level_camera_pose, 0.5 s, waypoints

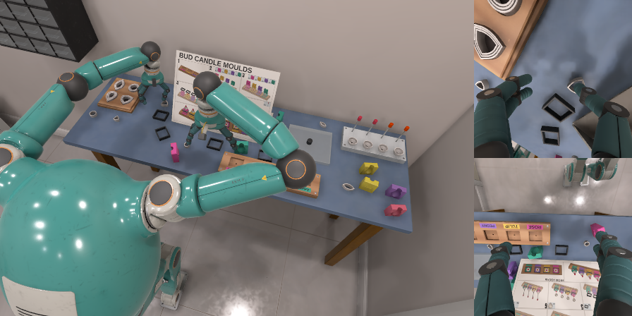R -61 718 539, 0 100 0, -98 0 19, 126, tips 0 -75 146, 12 74 147, -12 74 147. L -341 886 898, -16 99 -5, 93 17 33, 65, tips 0 42 145, 12 -40 147, -12 -41 146. Base. Camera 929, 2 83 56, 100 -3 0
R485680385500600500402500519126t500500500i500500500m500500500 L415721475484599495593517533065t500500500i500500500m500500500 B500500500

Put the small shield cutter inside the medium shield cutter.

L416719475488599496593513533043t500487500i500512500m500512500
